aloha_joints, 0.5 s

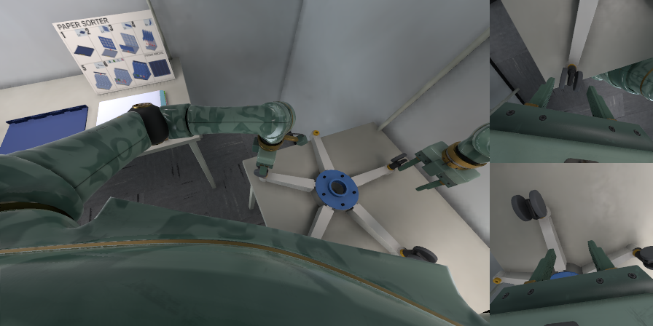R joints 43 73 -52 95 104 -95 105, 412 -476 133, 0 -1 -100, -85 -52 0, 62. L joints 64 12 -82 99 99 -117 -151, 379 -6 127, 0 0 -100, -100 5 0, 62. Torso joints 380. Base. Camera 114 12 617, 45 9 -89, 19 -98 0
[1.118, 0.207, -1.431, 1.723, 1.735, -2.042, -2.628, 0.57, 0.751, 1.279, -0.900, 1.653, 1.808, -1.653, 1.834, 0.57, 0.380, 0.000, 0.000, 0.000]

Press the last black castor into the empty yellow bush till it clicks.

[1.118, 0.207, -1.431, 1.723, 1.735, -2.043, -2.627, 0.57, 0.637, 1.420, -0.924, 1.866, 1.769, -1.502, 1.893, 0.57, 0.380, 0.000, 0.000, 0.000]
